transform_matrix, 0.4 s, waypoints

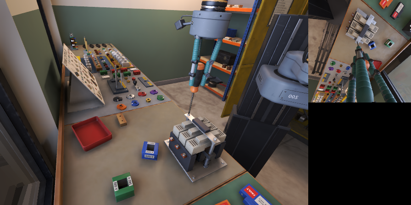R 251 -329 1141, 3 -2 -100, 84 54 1, 31. Base. Camera 739 -276 1345, -78 -32 -54, -41 91 4
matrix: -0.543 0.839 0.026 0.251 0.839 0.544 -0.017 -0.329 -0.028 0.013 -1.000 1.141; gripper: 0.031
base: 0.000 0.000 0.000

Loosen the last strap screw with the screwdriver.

matrix: -0.987 0.156 0.023 0.252 0.156 0.988 0.012 -0.330 -0.020 0.015 -1.000 1.139; gripper: 0.020
